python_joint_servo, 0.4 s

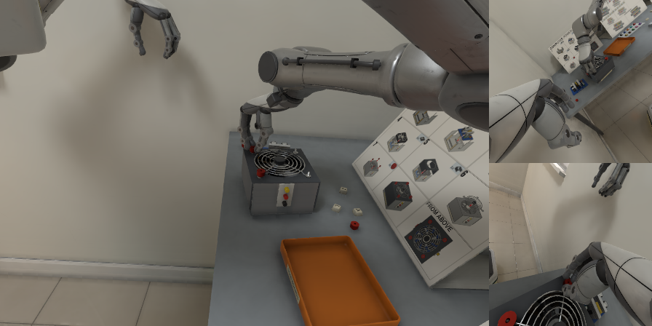R joints 47 47 -74 112 65 -41 -11, 530 -67 108, 2 3 -100, 15 99 3, 9, tips 16 37 134, 26 62 135, 7 63 134, -11 45 61. L joints 15 39 -4 133 65 -94 -9, 502 256 270, 0 0 -100, -56 83 0, 49, tips 13 -18 134, 25 -84 135, 6 -84 135, -11 -84 131. Torso joints 849. Base. Camera -1 -447 438, 69 52 -50, 63 -77 7
right.servo_j([0.824, 0.828, -1.286, 1.948, 1.130, -0.712, -0.200])
right.gripper.move(0.009)
right.move_thumb(0.016, 0.037, 0.134)
right.move_index(0.026, 0.062, 0.135)
right.move_middle(0.007, 0.063, 0.134)
right.move_ring(-0.011, 0.045, 0.061)
left.servo_j([0.255, 0.689, -0.073, 2.326, 1.133, -1.640, -0.162])
left.gripper.move(0.049)
left.move_thumb(0.013, -0.018, 0.134)
left.move_index(0.025, -0.084, 0.135)
left.move_middle(0.006, -0.084, 0.135)
left.move_ring(-0.011, -0.084, 0.131)
torso.move(0.849)
base.move(0.000, 0.000, 0.000)

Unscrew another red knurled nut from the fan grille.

right.servo_j([1.035, 0.676, -1.296, 1.605, 1.886, -1.133, -1.351])
right.gripper.move(0.000)
right.move_thumb(0.016, 0.044, 0.131)
right.move_index(0.025, 0.057, 0.133)
right.move_middle(0.007, 0.058, 0.132)
right.move_ring(-0.011, 0.047, 0.060)
left.move_middle(0.007, -0.084, 0.135)
